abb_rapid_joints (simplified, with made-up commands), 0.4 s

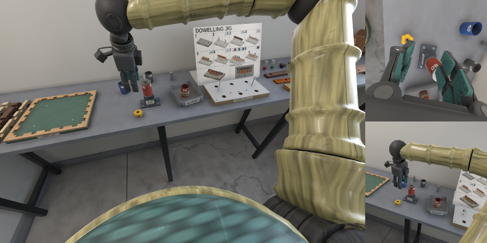R joints 125 28 78 114 106 76 0, 637 51 167, 27 9 -96, 96 -14 26, 51. Torso joints 467. Camera 127 -21 454, 65 -17 -74, -26 -97 0
MoveAbsJ [125.3,28.3,78.3,113.5,105.6,76.1,0.1], v10, fine, tool0;
g_MoveTo 50.5;
Set_torso [466.6];

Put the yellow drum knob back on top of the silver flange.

MoveAbsJ [120.8,26.6,79.6,112.2,108.5,79.4,-26.5], v100, fine, tool0;
g_MoveTo 54.6;
